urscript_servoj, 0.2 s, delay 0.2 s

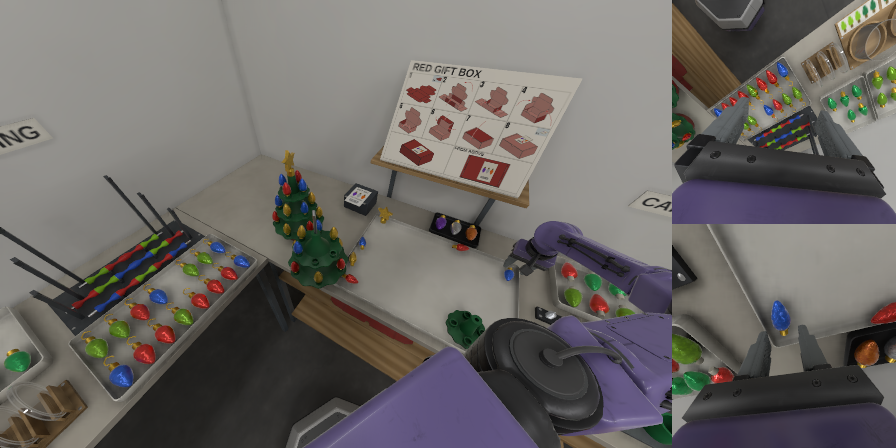R joints 85 115 67 78 -73 -60 45, 212 -778 60, 11 -21 -97, 90 44 1, 40. L joints 168 44 16 89 -10 -110 34, 475 401 424, 0 0 -100, 21 98 0, 94. Torso joints 752. Base. Head -28 46. Camera 121 -38 710, 61 -33 -72, -47 -88 0
servoj([1.4859, 2.0050, 1.1769, 1.3627, -1.2661, -1.0543, 0.7824]) # right
rq_move(147) # right
servoj([2.9293, 0.7692, 0.2812, 1.5462, -0.1675, -1.9186, 0.5938]) # left
rq_move(0) # left
set_torso([0.752])
set_base([0.000, 0.000, 0.0000])
set_head([-0.4870, 0.8026])

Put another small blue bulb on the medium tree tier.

servoj([1.4930, 1.9720, 1.1129, 1.3329, -1.2642, -0.9914, 0.7731]) # right
set_base([0.000, 0.000, 0.0004])
set_head([-0.4866, 0.8001])
